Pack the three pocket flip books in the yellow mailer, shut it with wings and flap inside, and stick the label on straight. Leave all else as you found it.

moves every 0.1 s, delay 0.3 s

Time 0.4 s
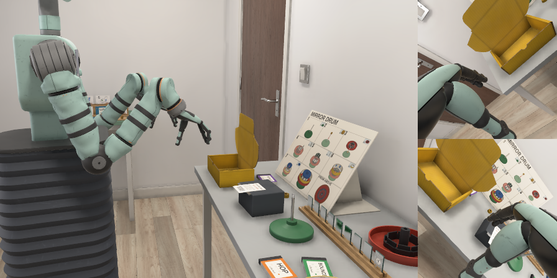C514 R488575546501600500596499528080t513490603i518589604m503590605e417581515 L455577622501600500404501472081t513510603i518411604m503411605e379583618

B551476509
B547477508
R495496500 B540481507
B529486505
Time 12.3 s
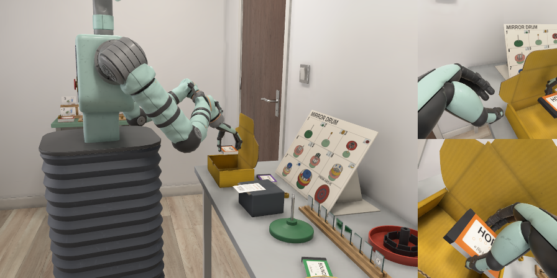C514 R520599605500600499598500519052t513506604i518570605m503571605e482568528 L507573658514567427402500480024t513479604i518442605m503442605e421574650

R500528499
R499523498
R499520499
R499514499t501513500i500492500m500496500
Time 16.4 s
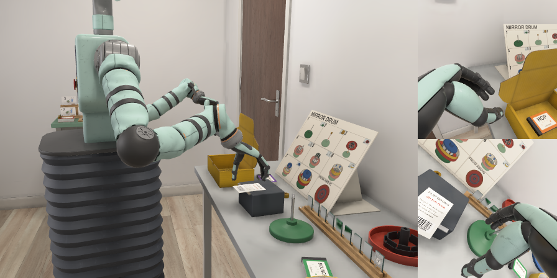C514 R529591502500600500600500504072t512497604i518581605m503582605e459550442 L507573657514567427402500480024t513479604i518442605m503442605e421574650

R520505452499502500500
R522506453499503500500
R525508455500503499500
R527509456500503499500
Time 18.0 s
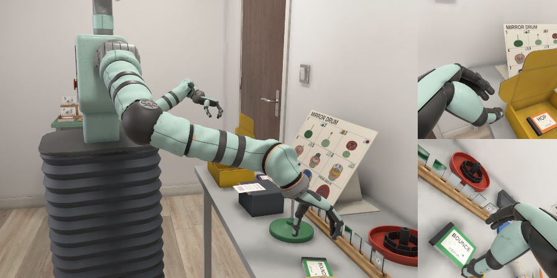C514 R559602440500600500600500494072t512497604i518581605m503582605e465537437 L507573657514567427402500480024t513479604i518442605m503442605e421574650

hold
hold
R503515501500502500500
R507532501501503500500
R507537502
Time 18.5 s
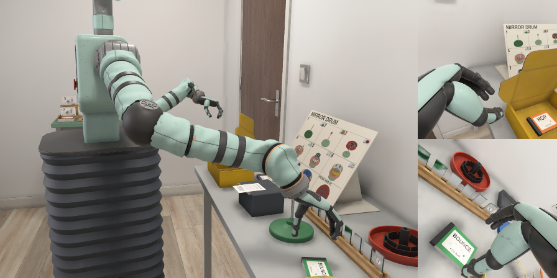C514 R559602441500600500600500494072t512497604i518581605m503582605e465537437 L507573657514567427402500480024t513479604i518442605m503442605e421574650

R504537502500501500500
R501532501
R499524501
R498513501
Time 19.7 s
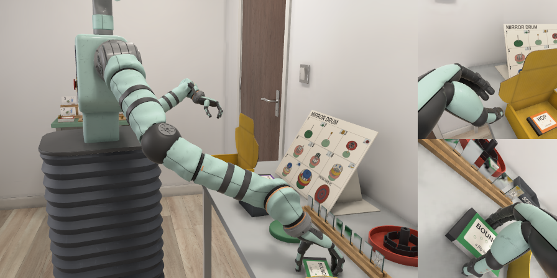C514 R562625441500600500600500490063t513501605i518577606m503578605e472551449 L507573657514567427402500480024t513479604i518442605m503442605e421574650

Rt503537492i499475496m500487498
hold
Rt503536490i500474495m500485498
hold
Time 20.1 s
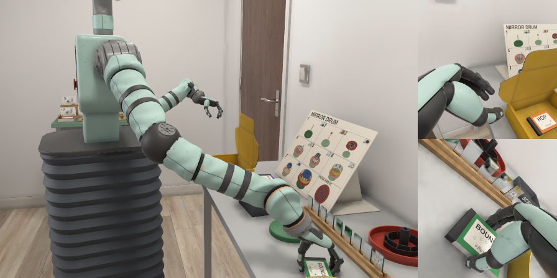C514 R562625441500600500600500490053t513507605i518573605m503574605e472551449 L507573657514567427402500480024t513479604i518442605m503442605e421574650

Rm501486498
R498496500t502529494i499480498m501489499
R497482500t501522497i499485499m500492499
R495465501t500516498i499489499m500494499
R491454504t500511499i500492499m500496499
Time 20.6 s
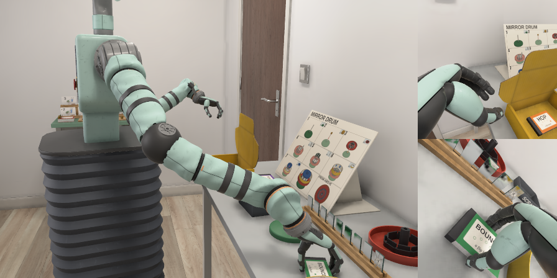C514 R562625441500600500600500490052t513508605i518572605m503572605e472551449 L507573657514567427402500480024t513479604i518442605m503442605e421574650

R487451508t500509500i500494500m500496500
R480458519500499500500t500511500i500492500
R473467529500497500500t501519498i500488499m500494499e477481483
R470476536501497500500t502530495i499481498m500490499e478489488
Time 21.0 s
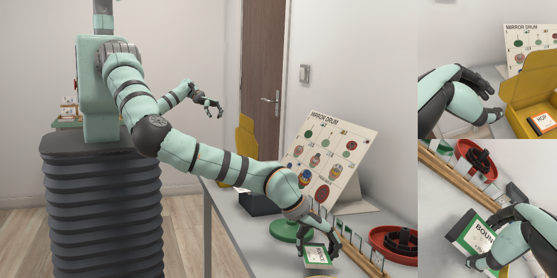C514 R560613442500600500600500490053t513507604i518572605m503573605e467544442 L507573657514567427402500481024t513479604i518442605m503442605e421574650

R468482539501497501500t503538491i499476496m500487498e480494492
R468485541501496501500t503538490i499475496e484497495
R469487543501496500500m501487497e487499497
R472488544500497500500t503536491i500476496
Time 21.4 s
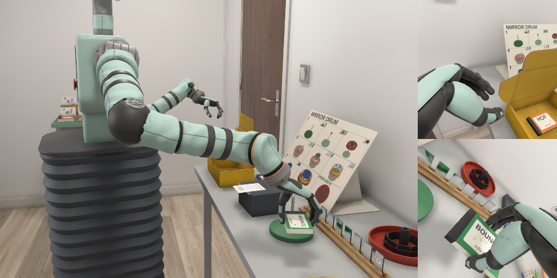C514 R550598453501600500600499493052t513507605i518572605m503572605e457536434 L507573657514567427402500480024t513479604i518442605m503442605e421574650

R475490546500497501500t502531493i500479497m501488498
R478493549501497501500t501525495i500483498m500491498
R482494550501497500500t501518498i500488499m500493499
R486496551501497500500t500513499i500491500m500495500
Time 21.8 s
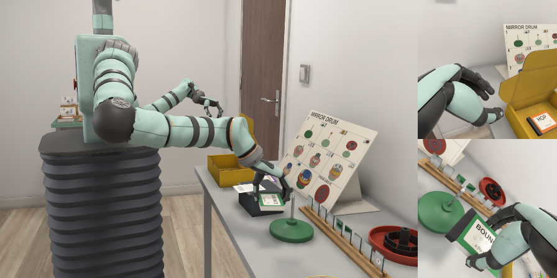C514 R536592474501600499600499498052t513508605i518572605m504572605e452537433 L507573657514567427402500480024t513479604i518442605m503442605e421574650

R489498551501497501500t500510500i500493500m500496500
R492500552500497501500t500509500i499494500
R494501552500497500500t501515499i499491499m500495499
R494501552t502527496i499484498m500491498
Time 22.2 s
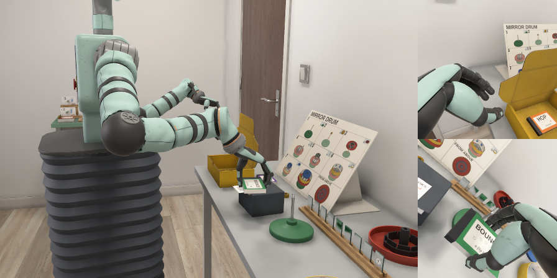C514 R529591497501600500600499503053t513506605i518572605m504572605e458547440 L507573657514567427402500480024t513479604i518442605m503442605e421574650

R494501552501498500500t503539490i499475495m500487497
R494501552501497500500
R494501551500497500500m500487498
R494501551500497500500t503535491i500477496m500488498
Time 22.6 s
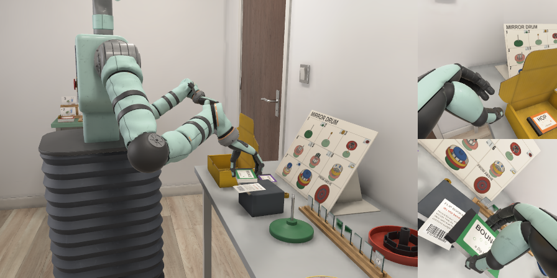C514 R527592517500600500600500505053t513506605i518571605m504572605e466558452 L507573657514567427402500480024t513479604i518442605m503442605e421574650

R494501552t502531494i500480498m500490499e515516545
R494502551501498500500t502523497i500485499m500492499
R494501551501497500500t501517498i500489499m500494499
R494501551501497500500t501512499i500492499m500495499
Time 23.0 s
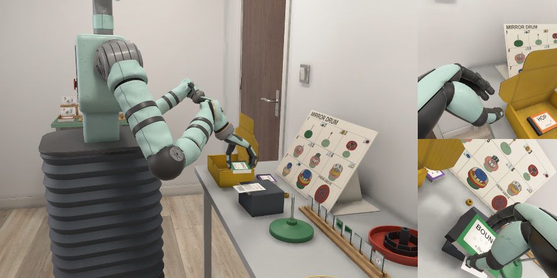C514 R525593540500600500600500510051t513507605i517571605m503572605e473569472 L507573657514567427402500480024t513479604i518442605m503442605e421574650

R494501551500498500500t500510500i500493500m501496500e510501544
R494501551500498500500t500512500i500492500
R495502550501498500500t501520498i500487499m500493499
R495502550501497500500t502532494i500480497m500489498
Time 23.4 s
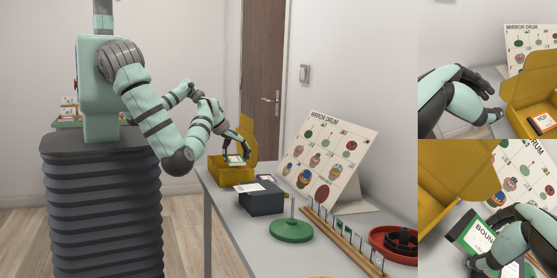C514 R523595564500600500599500513053t513506605i517572605m503572605e478574493 L507573657514567427402500480024t513479604i518442605m503442605e421574650

R495501549501497499500t503539490i500475496m500487497e508489540
R495501547m500487497e508486538
R496501541501498500500
R497500524t502535491i499477496
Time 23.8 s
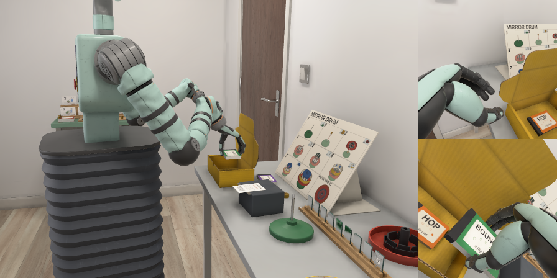C514 R521596590500600499599501517052t513507605i518571605m503572605e482571518 L507573658514567427402500480024t513479604i518442605m503442605e421574650

Rt502531493i499480497m500489498
Rt501523496i499485498m500491498
Rt500517498i499489499m500494499
R500499498501500500500t500513499i500492500m500495500
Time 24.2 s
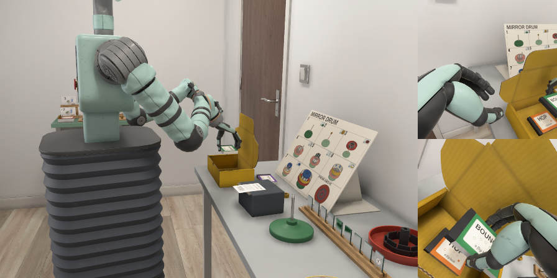C514 R519597605500600499598500519051t513507605i518571605m503572605e483567528 L507574658514567427402500480024t513479604i518442605m503442605e421574650

Rt500510500i500494500m500497500
R500505500t500509500i500494500
R502517499t501515499i500490499m500495499
R502526499t501526496i499484498m500491498
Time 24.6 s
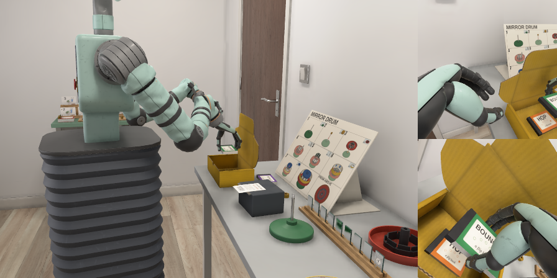C514 R519597605500600500598500519053t513506604i518572605m503572605e484567527 L507573657514567427402500480024t513479604i518442605m503442605e421574650

R502530498t503538491i499476496m500487498
R502529498501500500500t503539490i499475496m500487498e503499498
R501525499i500476496e503498500
R500521499t502535492i500477497m501488498
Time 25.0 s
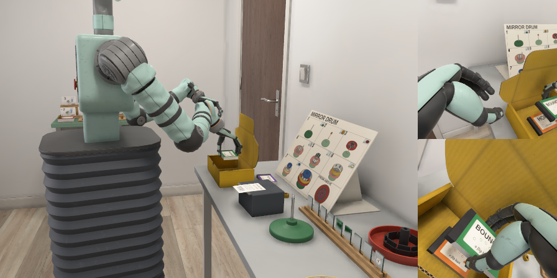C514 R520606605500600500598500519052t513506605i518571605m503572605e483567526 L507573658514567427402500480024t513479604i518442605m503442605e421574650

R499519499t502530494i500480497m501489498
R499513499t501516498i499490499m500494499
Rt500501500i499500500m499500500
Rt500499500i499501500m499501500
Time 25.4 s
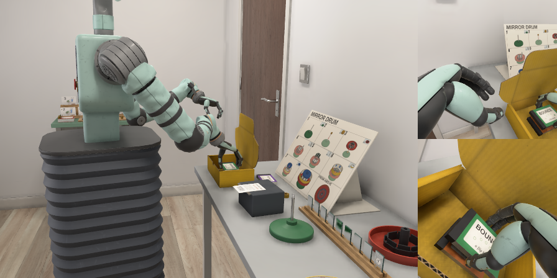C514 R521617605500600500598500519052t513507605i518571605m503572605e484567526 L507573658514567427402500480024t513479604i518442605m503442605e421574650

R500499498t500499500i500502500m500502500
Rt500499500i500502500m500502500
Rt500499500i500503500m500503500
R499498499t500492500i500508500m500508500
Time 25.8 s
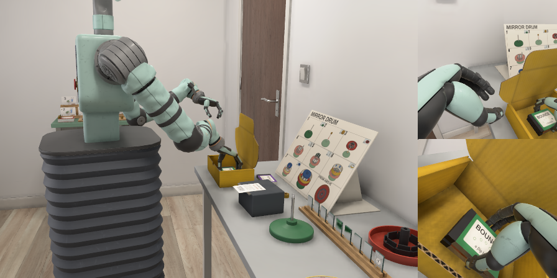C514 R521621605500600501598500519055t513505604i517573605m503573605e483567527 L507573658514567427402500480024t513479604i518442605m503442605e421574650

Rt500492500i500508500m500508500
Rt500494500i500505500m501505500
hold
hold
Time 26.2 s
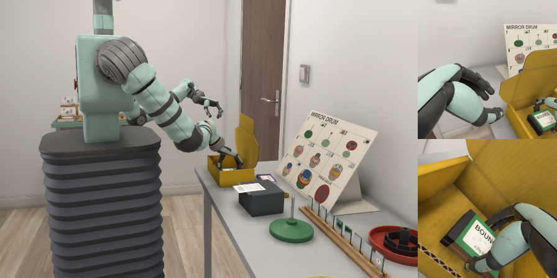C514 R521621605500600501598500519062t513502605i517577605m503577605e483567527 L507573658514567427402500480024t513479604i518442605m503442605e421574650

Rt500501500
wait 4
R500498497
hold
hold
hold
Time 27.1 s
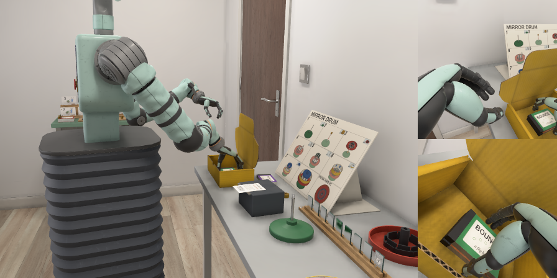C514 R521621605500600501598500519072t513497605i517582605m504582605e483567527 L507573658514567427402500480024t513479604i518442605m503442605e421574650

R498481499
R498463499
R498453497e504498498
R497450494500499500500e504498498
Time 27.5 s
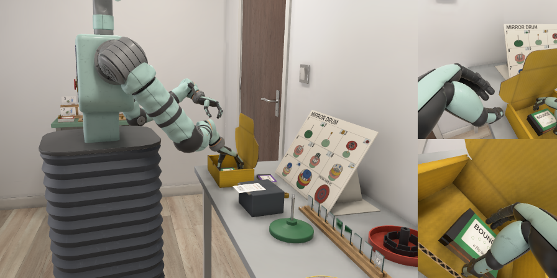C514 R521618605500600501598500519072t512497605i517582605m504582605e483568526 L507574658514567427402500480024t513479604i518442605m503442605e421574650

R497456481499496500500e502503487
R498464467499494499500e502506474
R499474456499492499500e502507463
R499482450498491500500e502505455
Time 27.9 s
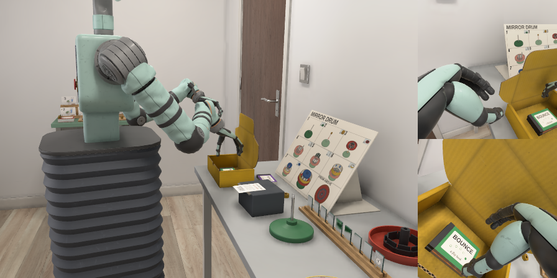C514 R520600603500600501598500521072t512497605i517582605m504582605e484567524 L507573658514567427402500480024t513479604i518442605m503442605e421574650

R499485448498490500500e502502452
R499485448498490499500e502498450
R498485449498491499500e501494448
R498485449498490500500
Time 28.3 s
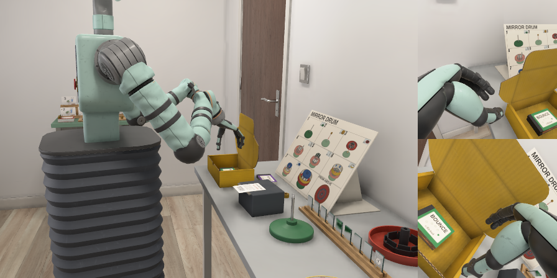C514 R519589583501600500594499533072t512497604i517582605m504582605e485570508 L507573657514567427402500481024t513479604i518442605m503442605e421574650

R500486448498490500500
R503487448499490500500
R509489450499490500500
R514491451498490499500
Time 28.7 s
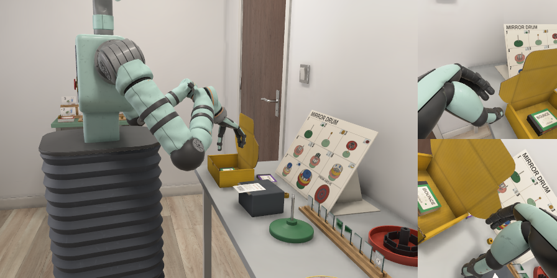C514 R519583558504600498587498549072t512497604i517582605m504582605e484566478 L507573657514567427402500481024t513479604i518442605m503442605e421574650

R515491450498490499500
R512489450499491500500
R507487450499491499500e476464458
R502486450499491499500e471463462
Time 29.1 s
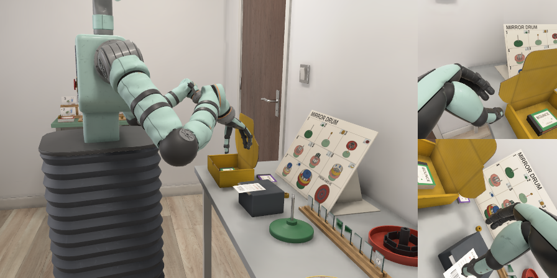C514 R524579535505600497578498563072t512497604i517582605m504582605e479552454 L507573657514567427402500480024t513479604i518442605m503442605e421574650

R497485450499492499500e468461466
R493484451498492499500e465462471
R488483453498491500500e463466477
R484482454499491500500e458477483
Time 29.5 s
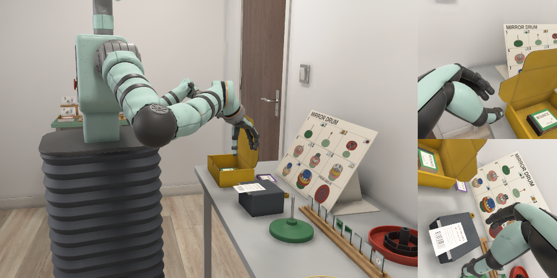C514 R526573516507600497570497572072t512497604i517582605m504582605e470539440 L507573657514567427402500481024t513479604i518442605m503442605e421574650

R483482455499491499500e457489489
R483482455498491499500e461496494
R488484453498490500500e469499497
R495485450498490500500e479500499
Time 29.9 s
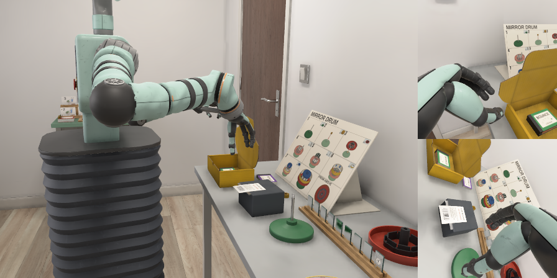C514 R521566495509600497559497581072t512497604i517582605m504582605e452525430 L507573657514567427402500481024t513479604i518442605m503442605e421574650

R498486449498491500500
R498486449498491500500
R498486450498490500500
R498486450498490500500
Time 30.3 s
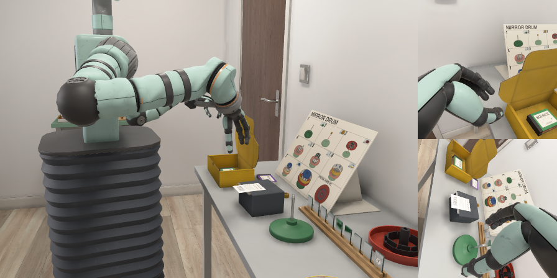C514 R517558471512599497544498590072t512497604i517582605m504582605e436524428 L507573657514567427402500480024t513479604i518442605m503442605e421574650

R497487449498491500500
R497488453498491500500
R498492472498494501500
R498497491
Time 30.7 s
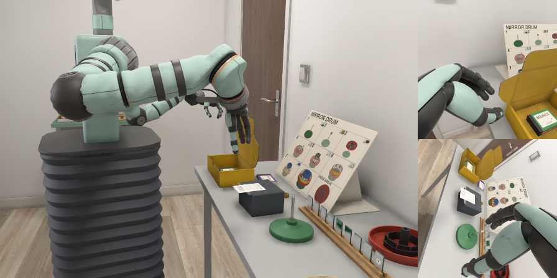C514 R517552451514599497532498595072t512497604i517582605m504582605e435522427 L507573657514567427402500480024t513479604i518442605m503442605e421574650

hold
hold
hold
hold
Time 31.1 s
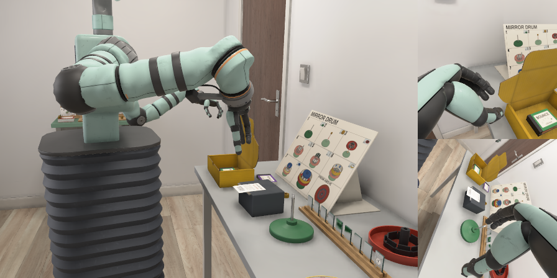C514 R516550441514599497525500597072t512497604i517582605m504582605e437519427 L507573657514567427402500480024t513479604i518442605m503442605e421574650

hold
R498499501
R498499502
hold
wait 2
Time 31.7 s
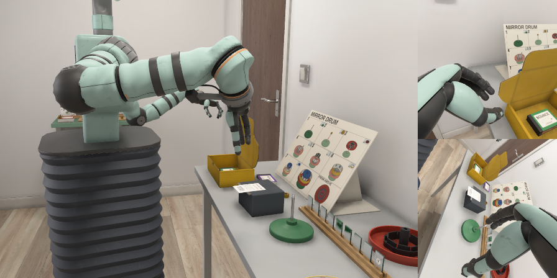C514 R516550441513599496525500597072t512497604i517582605m504582605e437519427 L507573657514567427402500480024t513479604i518442605m503442605e421574650

B500499502
B498498507
B495495514
B493492522
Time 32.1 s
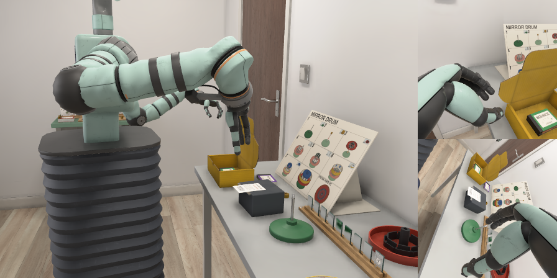C514 R516550441513599496525500597072t512497604i517582605m504582605e437519427 L507573657515567427402500480024t513479604i518442605m503442605e421574650

R498499498 B491490529
B488487536
B486484543
B484482549
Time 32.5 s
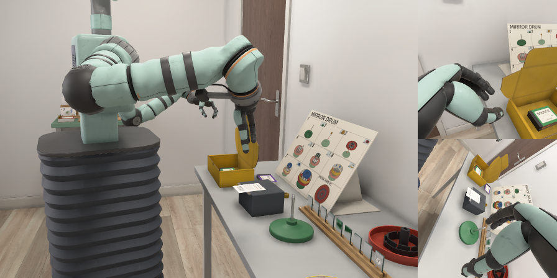C514 R521550444513599497520500598072t512497604i517582605m504582605e441519425 L500573659518567428403500475024t513479604i518442605m503442605e416574647

B482480555
B481478560
B480476565
B478475569
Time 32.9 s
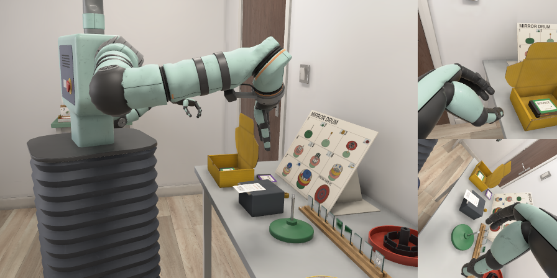C514 R532550450514599499506500600072t512497604i517582605m504582605e455519421 L482573661528567431408500462024t513479604i518442605m503442605e401574638

B477473573
B477472576
B476471579
B475470580
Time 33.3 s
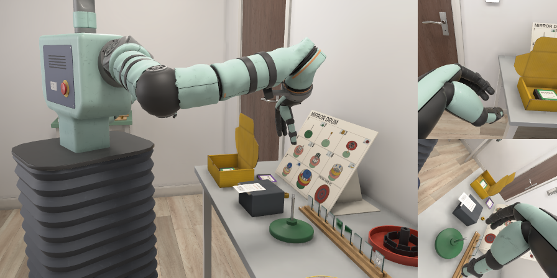C514 R547550463514599502485500599072t512497604i517582605m504582605e477519419 L454573658542567439417500444024t513479604i518442605m503442605e381574621

B475470581
B475470581
B475470581
B476471580
